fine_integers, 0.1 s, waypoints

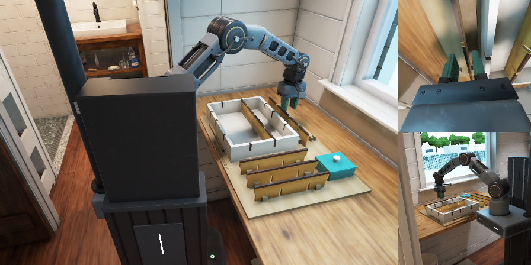R 290 -504 111, 0 0 -100, -17 98 0, 30. Base. Camera -661 -101 645, 83 -3 -56, -5 -100 -3
29010,-50360,11122,2759,-31286,47,2953,0,0,0

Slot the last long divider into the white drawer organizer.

29092,-50288,8925,2708,-31291,21,2953,-34,0,-5
